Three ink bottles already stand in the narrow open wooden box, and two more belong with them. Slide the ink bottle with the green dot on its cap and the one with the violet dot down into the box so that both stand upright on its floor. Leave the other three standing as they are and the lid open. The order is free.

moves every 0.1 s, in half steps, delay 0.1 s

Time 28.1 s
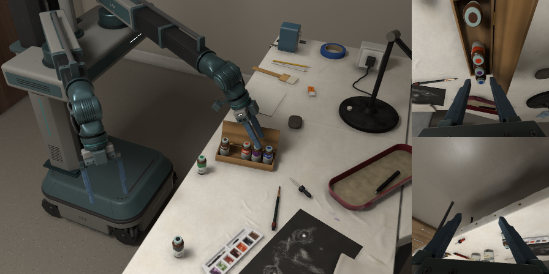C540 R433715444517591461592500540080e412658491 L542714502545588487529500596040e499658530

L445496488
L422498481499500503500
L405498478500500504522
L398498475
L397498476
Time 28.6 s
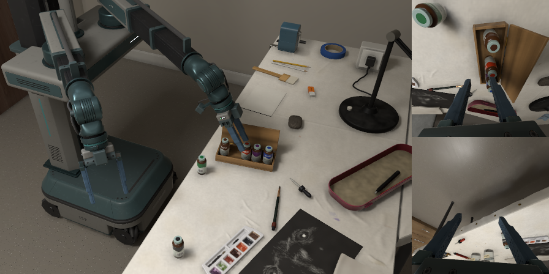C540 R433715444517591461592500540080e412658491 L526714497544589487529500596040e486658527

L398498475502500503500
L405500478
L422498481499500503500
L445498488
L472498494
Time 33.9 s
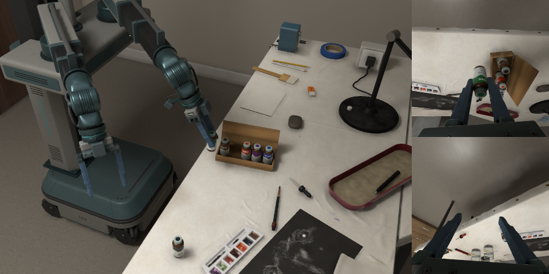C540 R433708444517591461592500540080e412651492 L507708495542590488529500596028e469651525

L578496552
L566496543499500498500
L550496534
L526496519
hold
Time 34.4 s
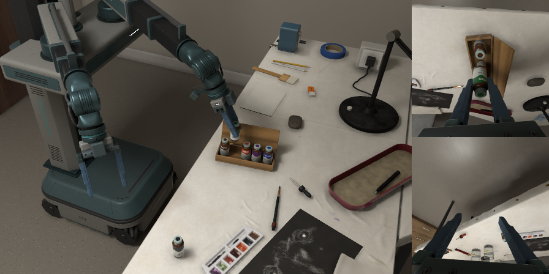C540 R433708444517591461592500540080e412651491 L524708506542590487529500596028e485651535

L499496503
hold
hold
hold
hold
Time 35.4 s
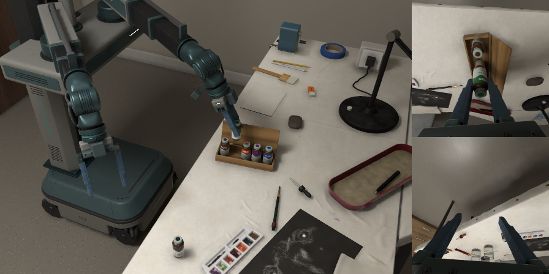C540 R433708444517591461592500540080e412651491 L525708507542590487529500596028e485651536

R499512503e500516500 L499514503e500516500
R498530501e502532499 L499530503e500532500
R498544501e502542496 L499544503e503542501
R499552503e503546493 L498552501e506546498
R499554503e503544493 L499554503e508544497
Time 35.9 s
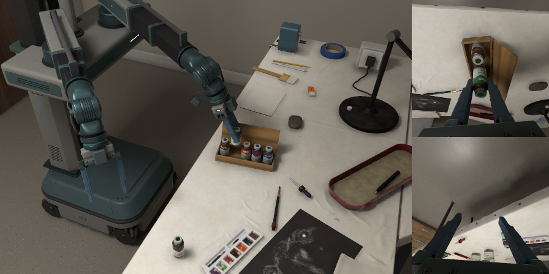C540 R433716444517591462592500540080e412657491 L525715507542590487529500596028e485657536

R499550503e502544496 L499550503e504544500
R499546503e500544500 L499548503e500544500
R499538503e497544507 L499538503e494544502
R499522503e499530506 L499522503e494530502
hold
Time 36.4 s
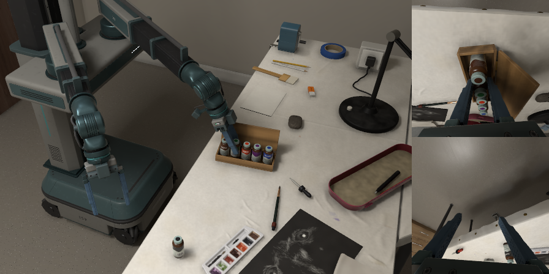C540 R433728444517591462592500540080e412670491 L525727507542590487529500596029e486670536

L498498501
hold
hold
hold
hold
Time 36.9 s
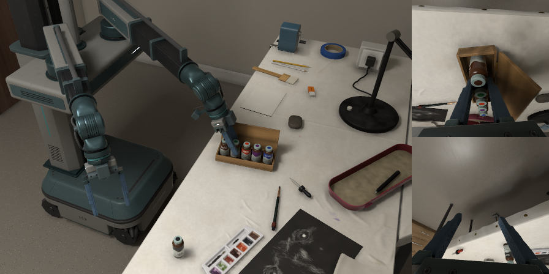C540 R433728444517591461592500540080e412671491 L525727507543590487529500596028e485671536

hold
hold
L499498503500500500512
hold
hold
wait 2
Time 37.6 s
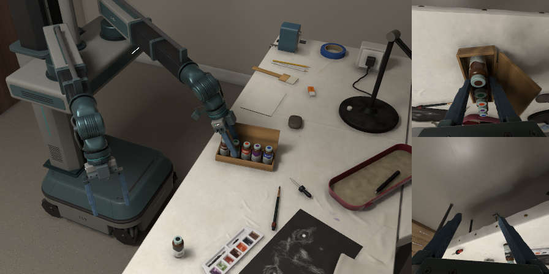C540 R433728444517591461592500540080e412671491 L525727507542590487529500596040e485671536

hold
R498492501 L498492501
R498482501e500486500 L498482501e500486500
R499466503e500470500 L499466503e500470500
R499450503e500460504 L499450503e497460502
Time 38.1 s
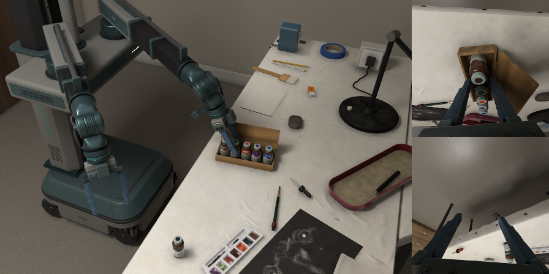C540 R433726444517591461592500540080e412670491 L525725507542590487529500596040e485670536

R499440503e498454508 L499440503e494454502
R499440503e497456507 L499440503e494456502
R499442503e498456504 L499442503e497456502
R499442503e499456503 L501444502e498456501
R499446503e500456500 L499446503e500456500
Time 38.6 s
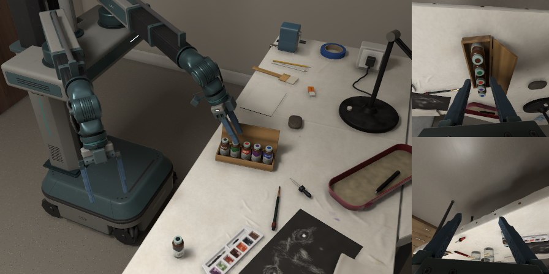C540 R433713444518590460592500540080e411658492 L525712507544589487529500596040e484658536

R499456503e503456493 L499456503e506456498
R499472503e503472493 L499472503e506472498
hold
hold
hold
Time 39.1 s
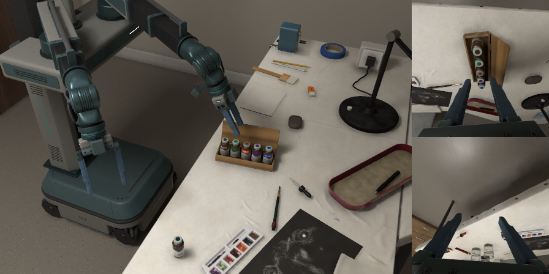C540 R433706444517591462592500540080e412649491 L525706507542590487529500596040e485649536

hold
L480498517500508500540
L460498537501516502500
L439498558501524502500
L427500568499530503500
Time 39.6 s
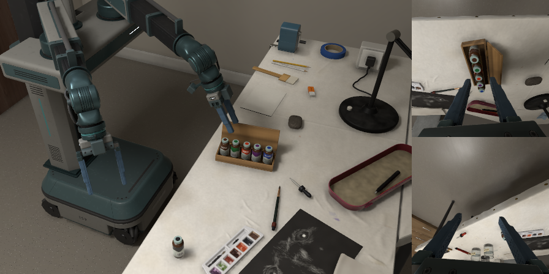C540 R433706444517591461592500540080e412649491 L519706512541590485536500593040e482649541

L420500572500532504500
L424500570502532503500
L436500560501528502500
L452500545501520502500
L474500526501510502500
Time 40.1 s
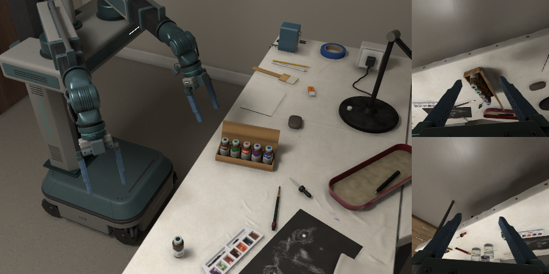C540 R433706444517591461592500540080e412649491 L501706528534591476559500581080e468649564

hold
hold
hold
hold
hold
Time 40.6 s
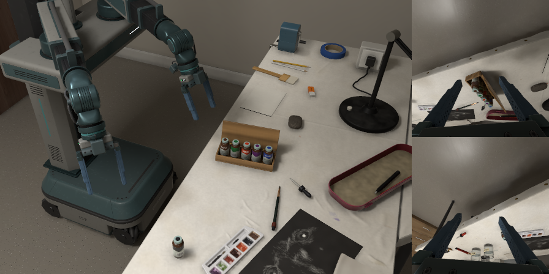C540 R433706444517591461592500540080e412649491 L498707531532591475562500578080e465649568

hold
hold
hold
hold
hold
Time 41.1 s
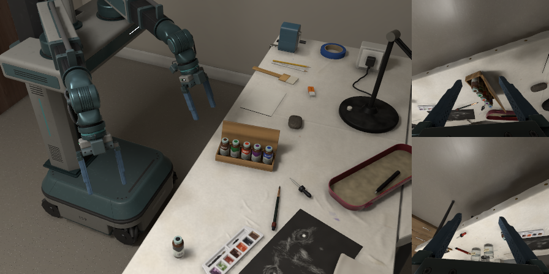C540 R433706444517591461592500540080e412649491 L498707531532591475562500578080e465649568

done
